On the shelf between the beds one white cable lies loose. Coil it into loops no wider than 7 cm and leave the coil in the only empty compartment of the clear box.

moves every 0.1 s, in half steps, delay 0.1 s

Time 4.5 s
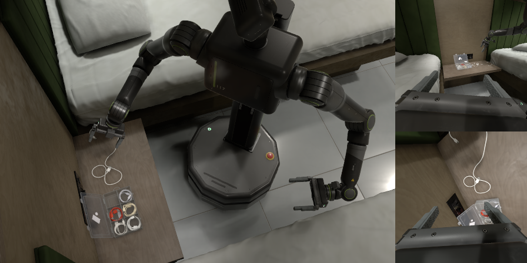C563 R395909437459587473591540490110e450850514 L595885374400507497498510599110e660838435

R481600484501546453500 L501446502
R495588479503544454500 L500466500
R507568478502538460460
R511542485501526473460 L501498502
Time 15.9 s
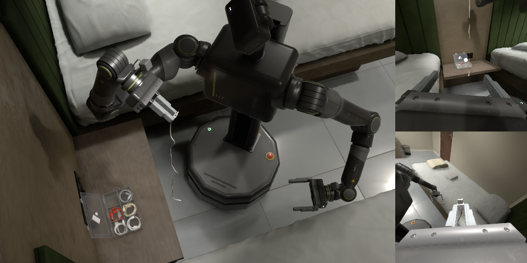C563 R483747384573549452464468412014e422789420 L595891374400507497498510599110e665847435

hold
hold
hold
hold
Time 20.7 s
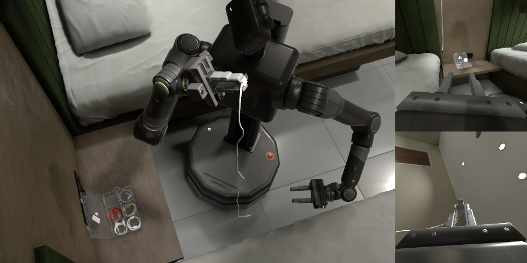C563 R524679369574445463467421552014e464780393 L595891374400507497498509600039e665847435

R504486502431550531500
R504492502432550532500
R504496502432552535500
R506498501433552537500
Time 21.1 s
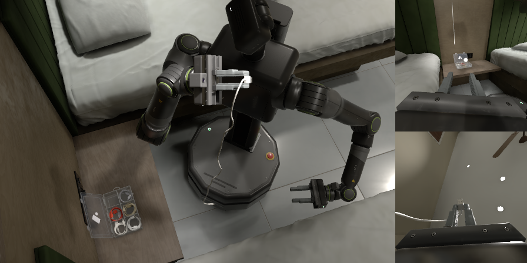C563 R525677368574443464505451587014e465779393 L595891374400507497498510600039e665847435

R508500502433552537500
R510500500433552537500
R513498498434550538500
R516496499432550539500
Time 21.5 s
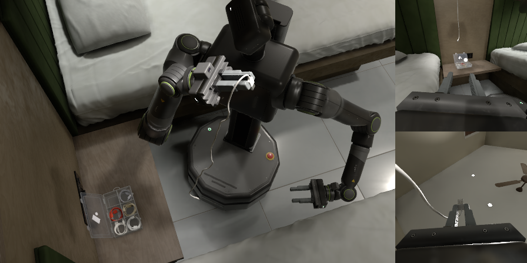C563 R527677367575445463547504588014e466778393 L595891374400507497498509600039e665847435

R518494497432548539500
R521492495432548539500
R524490493432546542500
R527490493432546542500
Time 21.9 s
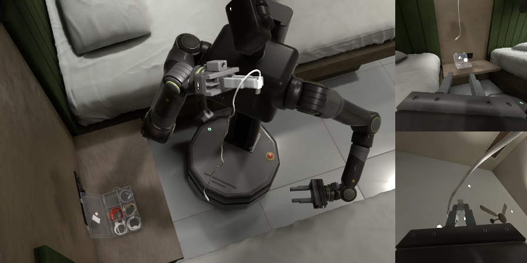C563 R532676365578450462563565544014e470773392 L595891374400507497498509600039e665847435

R527490493432544542500
R530490491431544545500
R532490490434542548500 L497494499
R533490492433538551500 L489476491501504504500
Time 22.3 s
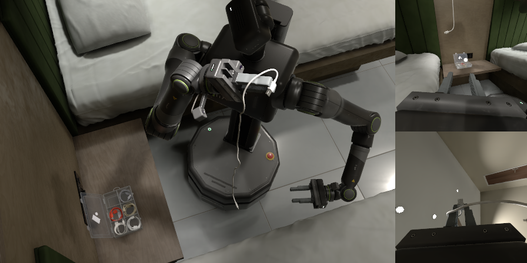C563 R538674363581456460545589492014e473769393 L595891374400507497498509600039e665847435

R532490493434534553500 L478454482502508511500
R529490490434532555500 L469432476505512514500
R528490491432530557500 L463414472507516517500
R525490495432526557500 L463406475508520519500
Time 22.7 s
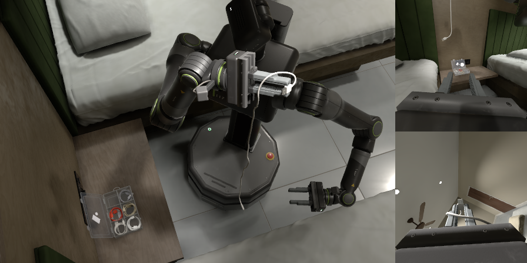C563 R546672359586472457494577437014e478756396 L589877368400497506506506600039e666847427

R524492496435520554500 L465404481507522517500
R521494495443516547500 L468402488507524514500
R519496496456510538500 L469404494507524514500
R516498499476506521500 L474416498506522513500
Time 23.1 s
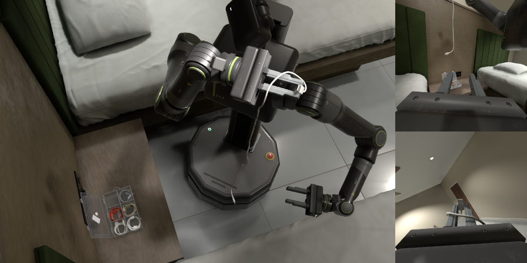C563 R552671357589485456464537415014e482747400 L582856365404485523523502597039e666845416

R513498498492502506500 L482436503506518508500
R510498500 L491464504
R508498502
R505498504
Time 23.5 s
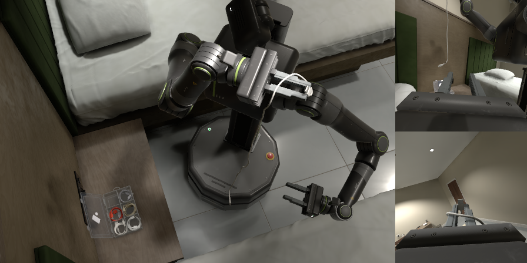C563 R554671356589486456462533414014e485746400 L579848365407481530531500595039e666843411

R502498503498500501500
hold
hold
R499500506
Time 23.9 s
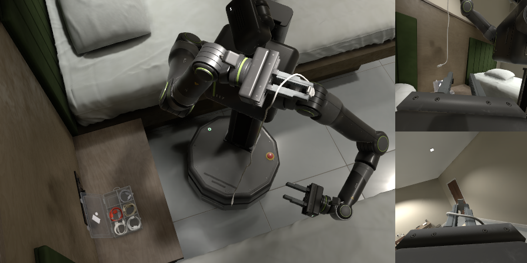C563 R555671356589486456462532413014e485745400 L579848365407481530531500595039e666844411

L499498503
hold
hold
hold
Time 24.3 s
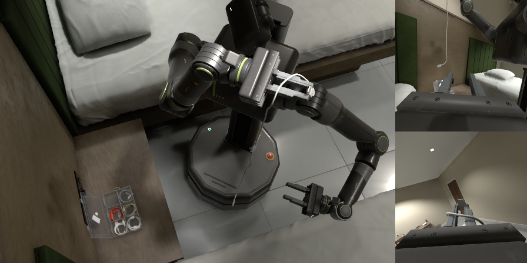C563 R555671356589486456462532413014e485745400 L579848365407481530531500595039e666844411

L498496504
hold
hold
hold
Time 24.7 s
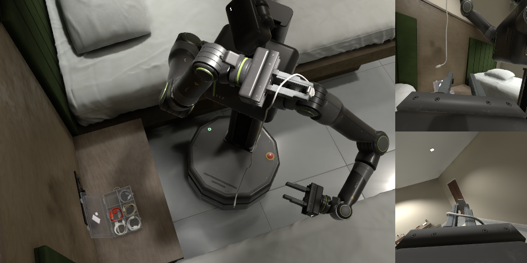C563 R555671356589486456462532413014e485745400 L579848365407481530531500595039e666843411

hold
hold
hold
hold
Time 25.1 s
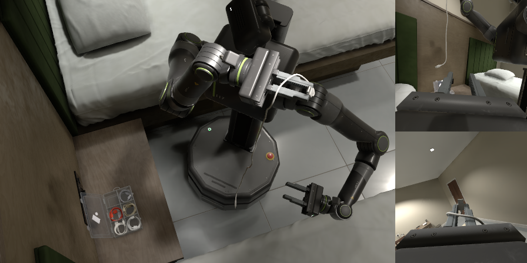C563 R555671356589486456462532413014e485745400 L579848365407481530531500595039e666843411

hold
hold
hold
hold
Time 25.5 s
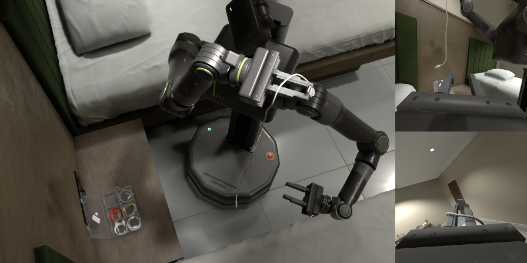C563 R555671356589486456462532413014e485745400 L579848365407481530531500595039e666843411

hold
hold
hold
hold
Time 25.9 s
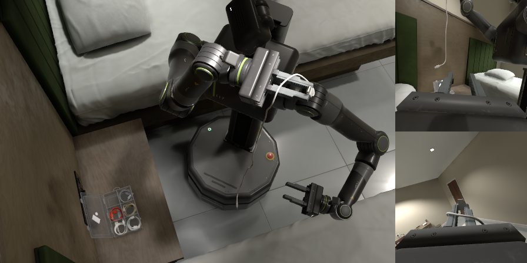C563 R555671356589486456462532413014e485745400 L579848365407481530531500595039e666843411

hold
hold
hold
hold
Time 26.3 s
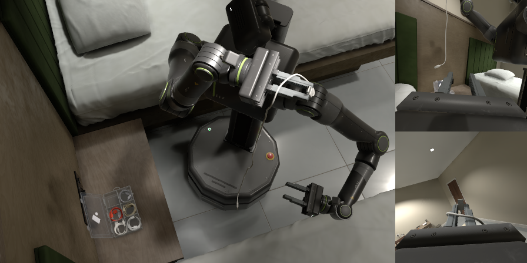C563 R555671356589486456462532413014e485745400 L579848365407481530531500595039e666843411

L493504493519506496500
L485510481538510491500
L475512471554514487500
L469514466566518483500
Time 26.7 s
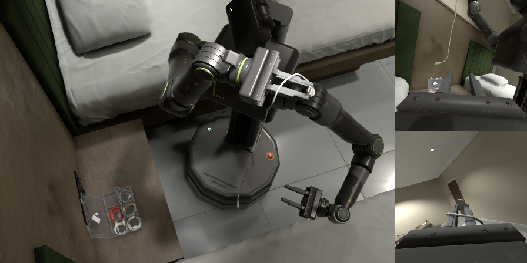C563 R555671356589486456462532413014e485745400 L577849362407479531535481592039e662847410

L465514466571520483500
L461512468570522481500
L456512472570524481500
L452510472571526480500
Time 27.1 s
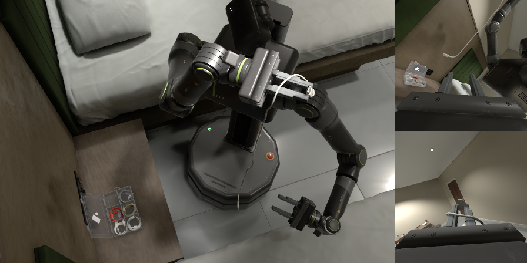C563 R555671356589486456462532413014e485745400 L569853354409474533542434562039e650858404

L449506475570528478500
L446504479567530478500
L444504483565530477500
L443502484563530478500
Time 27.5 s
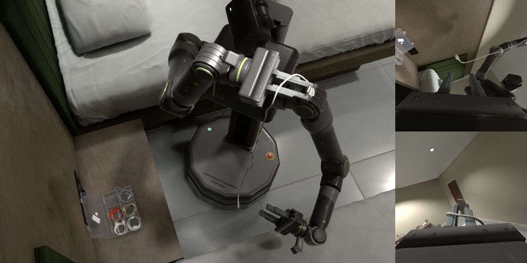C563 R555671356589486456462532413014e485745400 L558854348413469538537408510039e635866396

L450498488554528480500
L459498494541522482500
L477498499522512490500
hold
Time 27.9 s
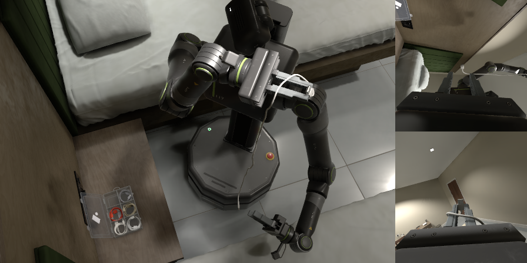C563 R555671356589486456462532413014e485745400 L548855346416466542522407470039e622869391

hold
hold
L492498510508490497500
L485494517516480491500
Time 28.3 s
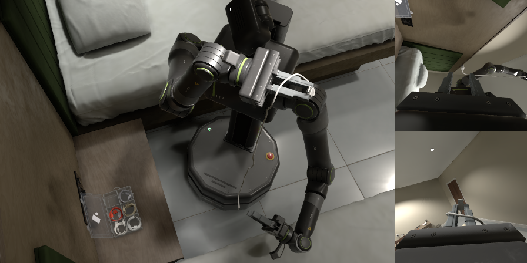C563 R555671356589486456462532413014e485745400 L547855346416466541522408468039e621869391

L476482521517480493500
L471472518512486496500
L470478513
L475486510503498501500
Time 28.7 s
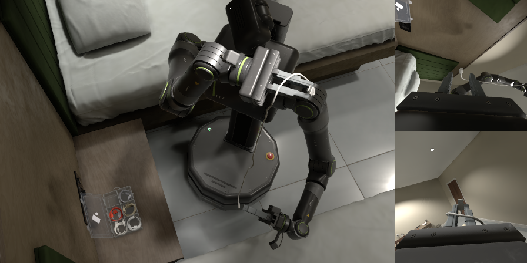C563 R555671356589486456462532413014e485745400 L542851350410466527522410461039e624872400

L475490510
L475490510
L478490510497500499500
L481492508
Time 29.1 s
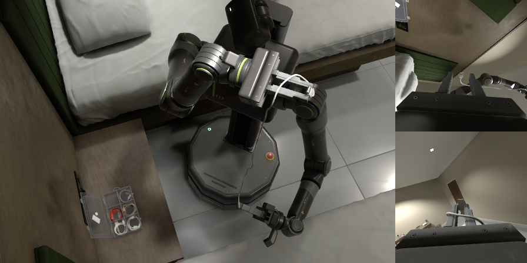C563 R555671356589486456462532413014e485745400 L537849351410465526523411461039e621874401

L489494505
hold
hold
hold
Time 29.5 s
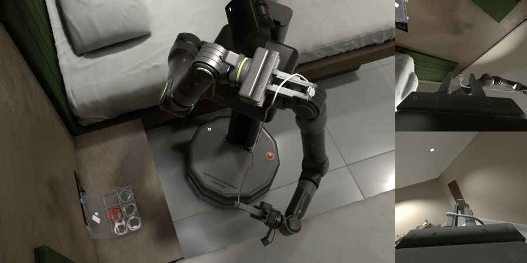C563 R555671356589486456462532413014e485745400 L535848352410466526522411461039e619874402

hold
L499500503500500500461
hold
hold
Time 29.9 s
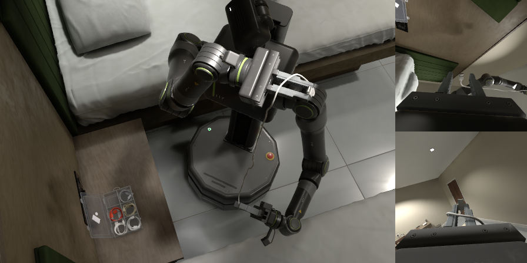C563 R555671356589486456462532413014e485745400 L535848352410466526522411461039e619874402

hold
hold
hold
hold
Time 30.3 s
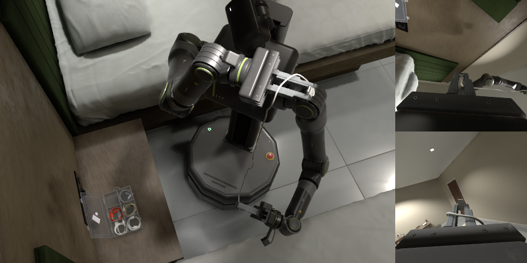C563 R555671356589486456462532413014e485745400 L535849352410466526522411461010e619875402

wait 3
R489502476509500496500 L515498526496498501500
R474506445518502490500 L532498553491496501500
R458518425524502486500 L537498572489494502500
R442532416529504485500 L534494581488494504500
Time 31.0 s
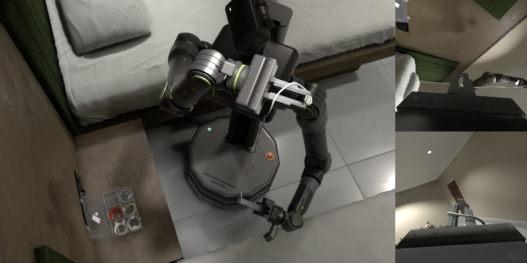C563 R551672348588486454463542417014e485745400 L539848359409467526524409465010e626874411

R427546419529504485500 L520492581487494502500
R419554432524502486500 L504490573484494499500
R416564449520502486500 L487488562481494496500
R416572463514502488500 L475486551474492494500
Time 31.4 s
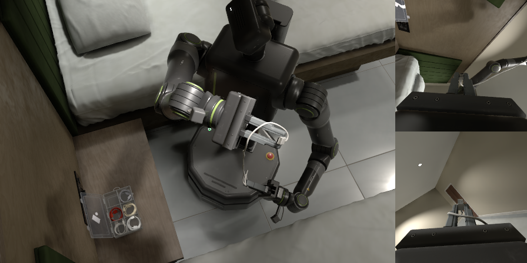C563 R538681332586486450467560427014e480749398 L543847373408468525526407475010e631874422

R416578478509502492500 L464482542463490489500
R418582486507502493500 L457478532453488481500
R422584493505502494500 L453474527437492476500
R427582497504500495500 L453472523425498472500
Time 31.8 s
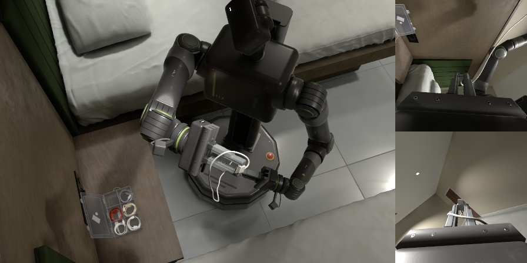C563 R518701325583484447471569433014e465773394 L534843383404487524515402509010e626876424

R430586497504500495500 L451468517422506476500
R430590497505502497500 L451462514423514480500
R431594499505502497500 L452456511430522487500
R437598500505502497500 L454450510441526495500
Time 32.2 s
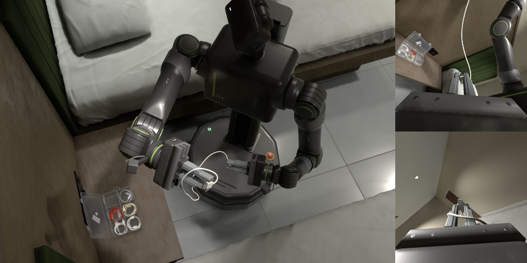C563 R504718323582483446472572436014e458788394 L525837386405516528503418557010e612878410

R443602495507502495500 L459438507446526503500
R454604493509502496500 L465424502448524509500
R470610489511504498500 L477408494447524512500
R484614484513506501500 L486394490450522515500
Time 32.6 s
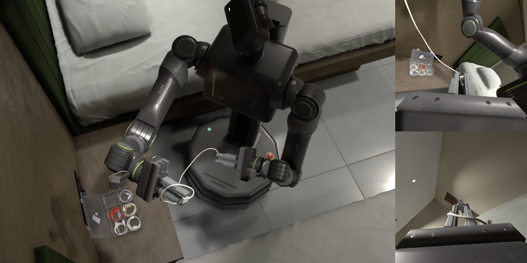C563 R490744321580484442474577441014e451811400 L515821387412530536520454586010e585869381

R491618484514506503500 L492386488455518516500
R495618489516506506500 L496382491460518516500
R497620492517504507500 L497380495463516516500
R498620497521502510500 L497378499467514516500
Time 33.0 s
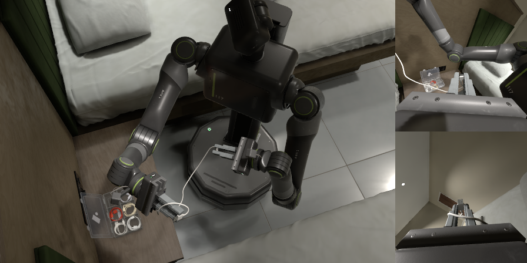C563 R488770318578492437469582451014e454827405 L513796384414533538536487592010e581844355

R499622503523502509500 L499380503470512513500
R504620509523498509500 L500380507475512513500
R507622514523496506500 L505380514476510511500
R509620520524494503500 L508382519476510511500
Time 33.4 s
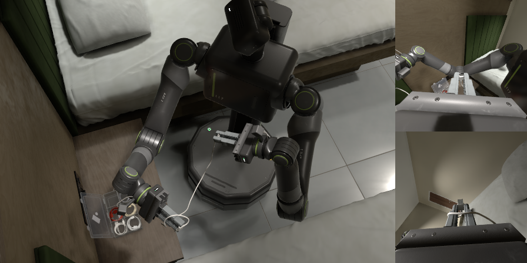C563 R488794318577505437465586464014e457837409 L513773384414533539544509589010e579822344

R512616528523494499500 L509384523478510510500
R514614531524494496500 L512384528480508509500
R518612536523496494500 L514386534480508509500
R520610542520496494500 L516388537482508510500
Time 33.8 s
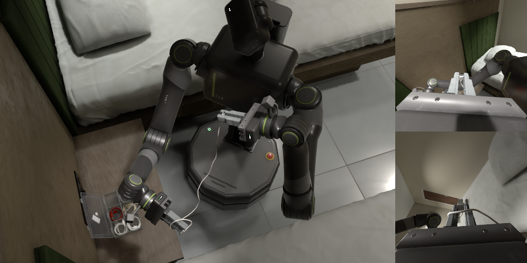C563 R491823324580517443467592480014e464852418 L516744389414534539549529582010e576786339

R521608548519498492500 L518392541484506509500
R524604552519498492500 L518394544484506509500
R526598559517498493500 L517398542486506507500
R528592568515498494500 L509406535487504506500
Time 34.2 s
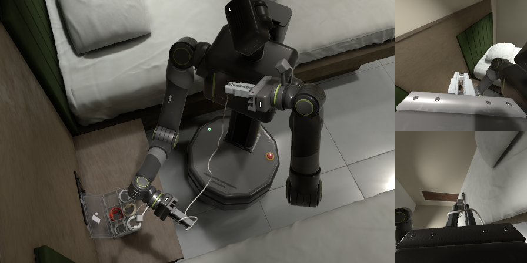C563 R495844332582519446472596492014e470862427 L519723397415534540551541576010e574768342

R530582582514498495500 L498418518
R532566592509496496500 L483432500503498501500
R532546602504494499500 L463452472512496496500
R533530611503492501500 L449468450520494491500
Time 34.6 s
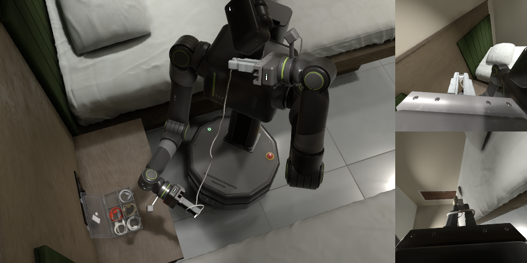C563 R502863350584521449476597501014e480873443 L519705400414534539551545573010e571752348

R531518615501490502500 L439482433525494487500
R529508616500490500500 L433490425529492485500
R526500611512492492500 L430498420530490484500
R524492605526496482500 L431504421530488487500
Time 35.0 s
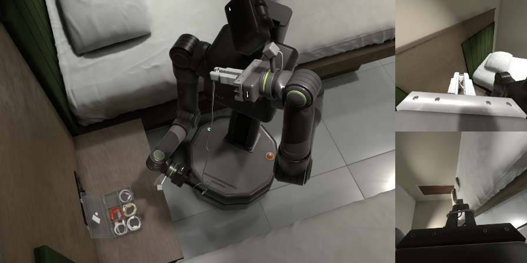C563 R508868374586522454475597501014e492880461 L506700386416534542552526582010e563752351

R520488593548502471500 L436506425528488488500
R518488580567506463500 L445508431526488489500
R516484572576506459500 L448510436526488489500
R513480564576506459500 L450514435525488487500
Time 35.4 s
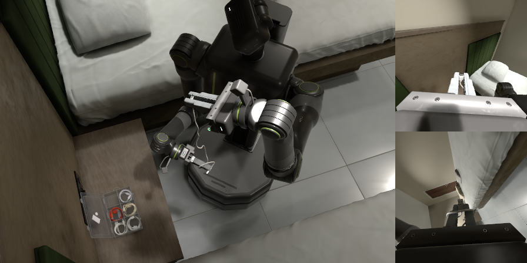C563 R513866394589519460495594535014e498881476 L492702370416534543547502588010e557753353

R509474552576506462500 L454522440522488490500
R506466537578504461500 L457528445520490491500
R501456519579504463500 L464538447517492493500
R494446502580504464500 L470550450513494494500
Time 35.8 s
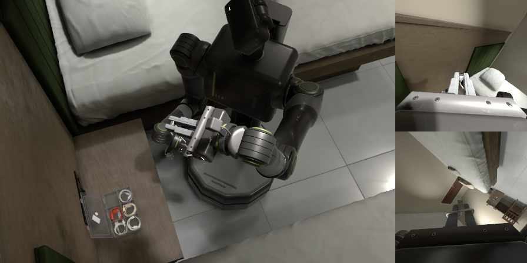C563 R515860406593514465521556580014e498882483 L481707356416533543539482590010e553753355

R488430486578502465500 L473568451511494495500
R485414474578500465500 L474580452508496494500
R482402466573496469500 L474594452507498495500
R481394465567494471500 L478602457505498497500
